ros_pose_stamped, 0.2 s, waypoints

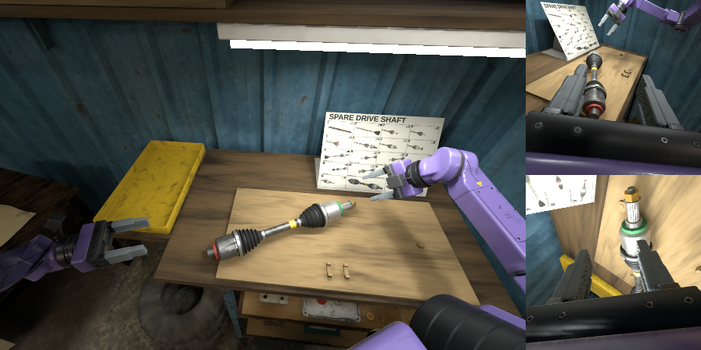R 428 -522 192, 56 26 -79, -82 4 -57, 56. L 491 111 242, -16 -99 0, -99 16 -2, 62. Base. Head -23 45. Camera 125 -32 716, 65 -28 -71, -40 -92 0
right_pose: {position: {x: 0.4285, y: -0.5225, z: 0.1921}, orientation: {x: -0.681, y: 0.656, z: -0.119, w: 0.305}}
right_gripper: {position: 0.0564}
left_pose: {position: {x: 0.4906, y: 0.1106, z: 0.2417}, orientation: {x: 0.452, y: -0.543, z: 0.464, w: 0.535}}
left_gripper: {position: 0.0623}
base: {forward: 0.0000, left: 0.0000, turn_left: 0.000}
head: {pan: -0.409, tilt: 0.785}

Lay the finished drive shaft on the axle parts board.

finished: true
